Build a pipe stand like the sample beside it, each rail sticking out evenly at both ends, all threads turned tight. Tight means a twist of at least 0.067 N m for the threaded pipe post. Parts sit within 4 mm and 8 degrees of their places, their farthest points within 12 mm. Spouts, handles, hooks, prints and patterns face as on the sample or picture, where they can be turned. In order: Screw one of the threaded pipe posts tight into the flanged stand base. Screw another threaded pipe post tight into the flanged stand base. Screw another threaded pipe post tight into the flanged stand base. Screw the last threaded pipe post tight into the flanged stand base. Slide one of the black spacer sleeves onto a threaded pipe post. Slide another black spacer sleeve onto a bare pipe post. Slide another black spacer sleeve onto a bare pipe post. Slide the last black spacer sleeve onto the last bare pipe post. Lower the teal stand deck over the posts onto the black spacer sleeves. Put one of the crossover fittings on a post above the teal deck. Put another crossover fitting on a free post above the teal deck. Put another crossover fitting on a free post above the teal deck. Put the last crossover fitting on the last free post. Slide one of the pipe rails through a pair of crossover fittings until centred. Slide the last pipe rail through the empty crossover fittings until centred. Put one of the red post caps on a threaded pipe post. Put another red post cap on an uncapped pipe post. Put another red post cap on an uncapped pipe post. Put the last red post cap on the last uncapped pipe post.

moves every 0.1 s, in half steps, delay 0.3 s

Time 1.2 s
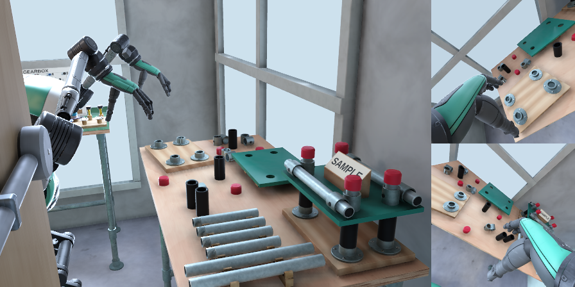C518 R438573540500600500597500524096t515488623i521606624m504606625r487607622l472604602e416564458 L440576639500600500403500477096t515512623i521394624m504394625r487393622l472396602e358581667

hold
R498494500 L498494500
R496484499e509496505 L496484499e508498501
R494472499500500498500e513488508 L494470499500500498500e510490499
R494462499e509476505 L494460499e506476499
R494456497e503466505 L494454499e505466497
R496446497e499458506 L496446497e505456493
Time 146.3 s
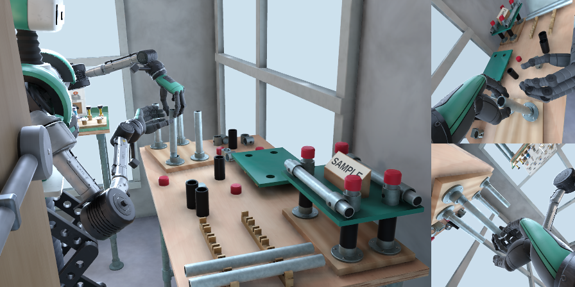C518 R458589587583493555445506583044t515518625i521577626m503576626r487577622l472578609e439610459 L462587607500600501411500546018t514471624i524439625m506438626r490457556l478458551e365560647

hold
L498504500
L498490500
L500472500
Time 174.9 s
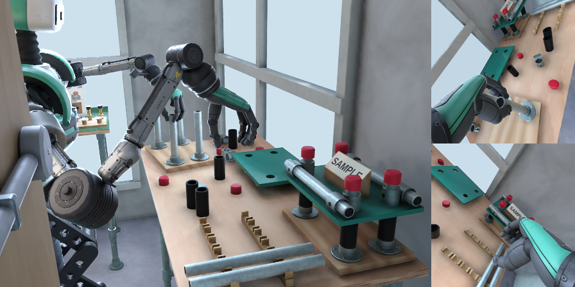C518 R510571469500600500589500545044t515518625i521577626m503576626r487577622l472579609e443580419 L461592606499600500408499538016t518468624i524440624m507435625r490458556l478459551e362557647

L504500511500532500500t492490496
L503500508500532500500t491492497m500507498
L503500507500532500500t490491497m500509497
L503500507500526500500t488488495i500504498m500510496
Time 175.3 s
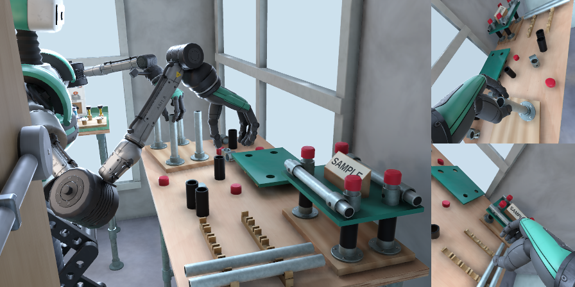C518 R510571470500600500589500545044t515518625i521577626m503576626r487577622l472579609e443580419 L461592606499600500414499551016t520468624i524438625m506435625r490457556l478458551e364558647

L503500507502514500500t488487495
Li500504499
Lt487485494m501511496
Lt487483493i499505499m501512495
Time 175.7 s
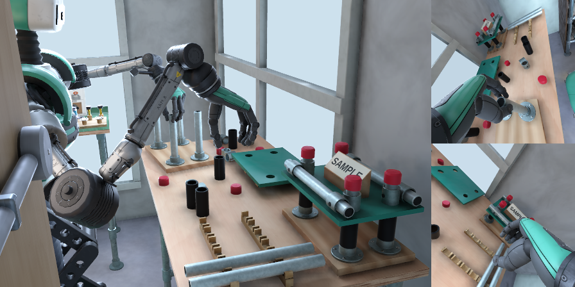C518 R510571470500600500589500545044t515518625i521577626m503576626r487577622l472579609e443580419 L461592606499600500425499566016t521468624i523438625m506436625r490457556l478458551e366560647

L505498507t493492497i499502499m500506498
L505500509500498498500t500501500i500500499m499500500
L504500511500496498500i500499500m499499500
L506498513500494498500t499501500i500498500m500498500
L506488511500494498500t499502500i500498500m500498500
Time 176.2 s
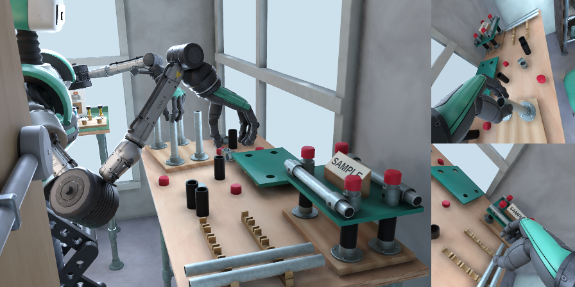C518 R510571470500600500589500545044t515518625i521577626m503576626r487577622l472579609e443580419 L461592607499600500426499568017t522469623i524438624m506436625r490457556l478458551e367560647

L505466509502494498500t499502500i500498500m500497500
L503450507t496509500i499492500m500492500r500502504l500501503
L500446502t494513500i499489500m500491500r500501503
L498458500t494510500i499491500m501493500r500502507l501502506
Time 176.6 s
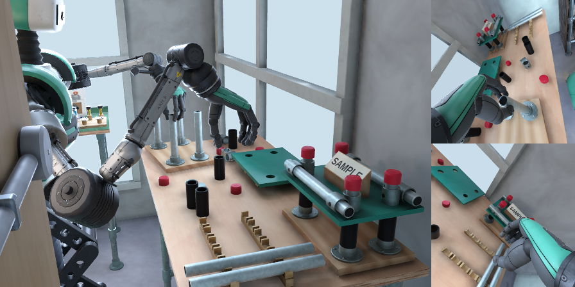C518 R510571470500600500589500545044t515518625i521577626m503576626r487577622l472579609e443580419 L462590608500600500424500565023t522472624i525434625m505433625r490457556l478458551e366560647

Lr500500504l500501504
L500496500r500500504l500500503
Lr500500502l500500502
Lt499500501r500500502
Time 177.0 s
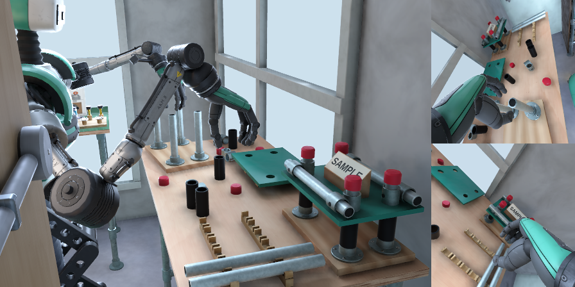C518 R510571470500600500589500545044t515518625i521577626m503576626r487577622l472579609e443580419 L462580609501600501424500564043t517483624i524424625m506425625r490459561l478460555e368559647

Li500499501
Lt499506502i498492502m499508497
Lt500517501i496481501m499523480l500500501
Lt500525499i495475499m499530461r500501501
Lt500523497i494479497m500523455
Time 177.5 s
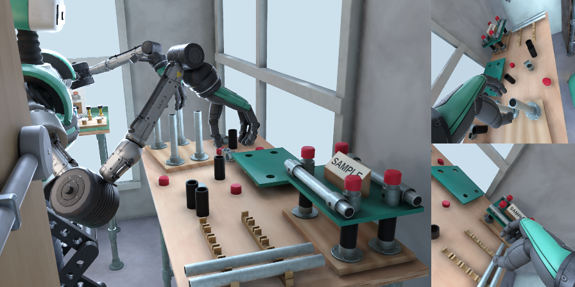C518 R510571470500600500589500545044t515518625i521577626m503576626r487577622l472579609e443580419 L462580609501600501424500564045t515483625i524423625m506424625r490459564l478460558e368559647

Li498489497m500508472l501501501
Li497497498m501503489r500501501
Lm501501495
hold
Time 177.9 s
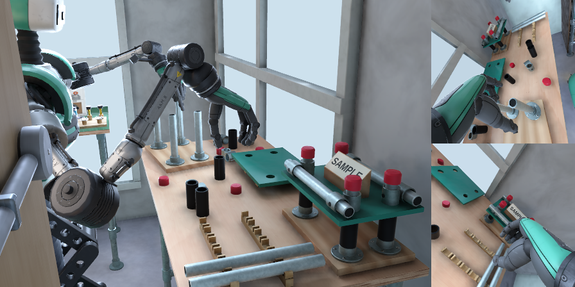C518 R510571470500600500589500545044t515518625i521577626m503576626r487577622l472579609e443580419 L462581609500600501424500564068t515508624i517396625m505456583r490459565l478460559e368559647

Lm500500497
hold
L509498493500494500500t500489501i499505500
L527498480498486500500t500484501i499510500
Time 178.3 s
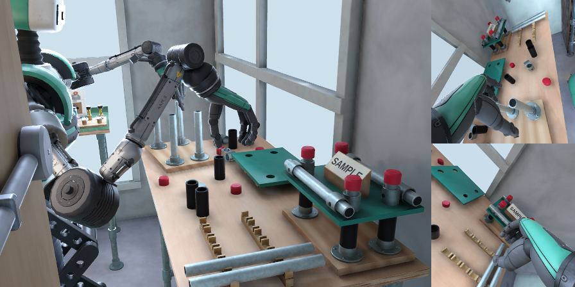C518 R510571470500600500589500545044t515518625i521577626m503576626r487577622l472579609e443580419 L462581609500600501424500564069t515512623i516399625m506457574r490460566l479461560e368559647

L545500466500478500500t500484501i499510500
L561502456500472500500t500486501i500505499
L568506451500468500500t500493500i500506499
L568516451500466498500t500494500i500509500
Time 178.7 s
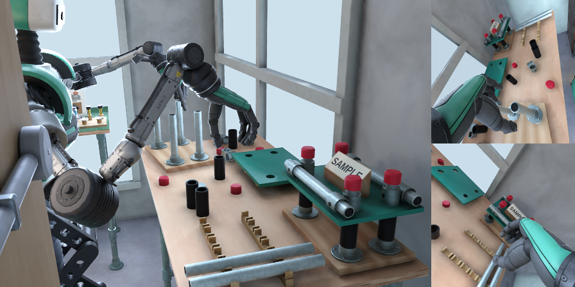C518 R510571470500600500589500545044t515518625i521577626m503576626r487577622l472579609e443580419 L467580605500600500418500557050t515498624i515409626m506457574r490460566l479461560e374561646

L563532453500468498500t500497500i500503500
L561550454500470498500t500497500i500504500
L559564458500470498500t501496500i501503500
L557570458500470500500t501488499i501513499m500500498r500499498l500499498
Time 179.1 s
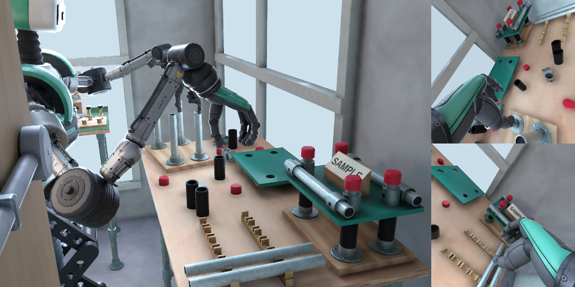C518 R510571470500600500589500545044t515518625i521577626m503576626r487577622l472579609e443580419 L481584595500600500407500537038t515490624i515417626m506457574r490460566l479461560e389565642

L557570458500472500500t500501500i500501500m500499500r500499500l500499500
L559570458500472498500t500502500l500500501
L552564463500474498500m500500501r500500501l500501501
L543554468500478498500t500502500
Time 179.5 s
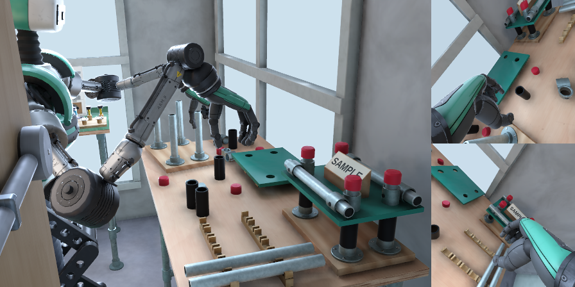C518 R510571470500600500589500545044t515518625i521577626m503576626r487577622l472579609e443580419 L492596587499600500402500519028t516483624i515423625m506457573r490460565l479461559e398570637

L527536480500484498500
L511516492
hold
hold
